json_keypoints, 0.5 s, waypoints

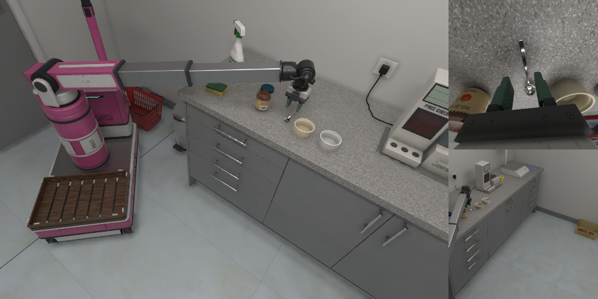R 320 1144 53, 0 0 -100, 70 71 0, 40. Camera 1193 615 796, -64 16 -75, 17 98 7
{"arm": {"points": [320.2, 1144.5, 172.9, 299.2, 1122.8, 53.0, 341.3, 1165.6, 52.9]}}

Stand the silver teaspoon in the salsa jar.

{"arm": {"points": [293.2, 1181.8, 147.9, 272.1, 1160.2, 28.0, 314.6, 1202.6, 27.9]}}
